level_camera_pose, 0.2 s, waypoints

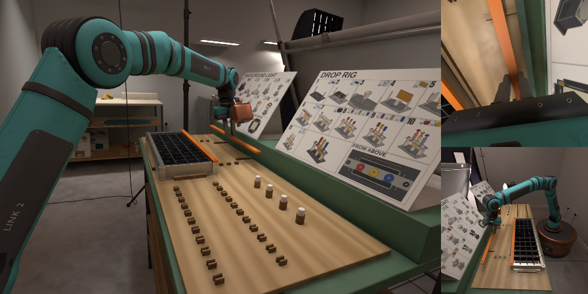R 49 215 956, 13 99 6, 92 -14 37, 18. Camera 299, 1 27 96, 100 -5 0
R512554489513599506592486537018

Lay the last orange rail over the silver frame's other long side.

R499551484512599505592487537000
